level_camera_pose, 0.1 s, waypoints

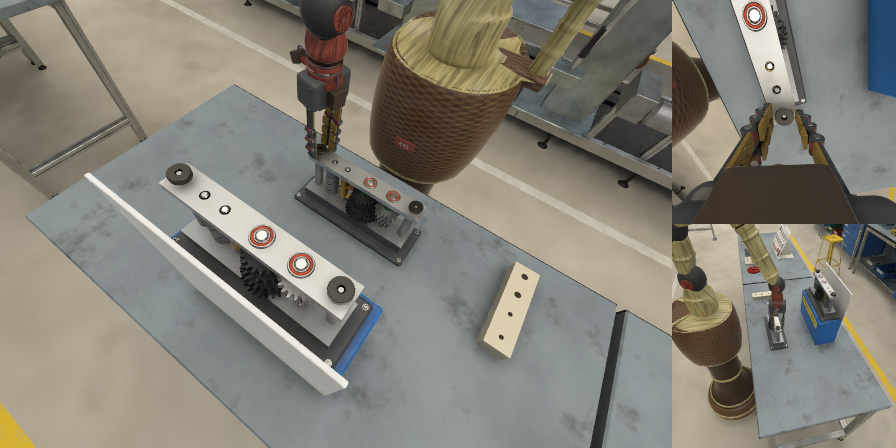R 4 494 503, 0 100 0, -75 0 -66, 36. Base. Camera 675, 7 86 51, 100 -8 0
R501624376500600500425500434036 B500500500

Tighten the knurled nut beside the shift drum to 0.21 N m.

R501623376500600500469500405036 B501500500
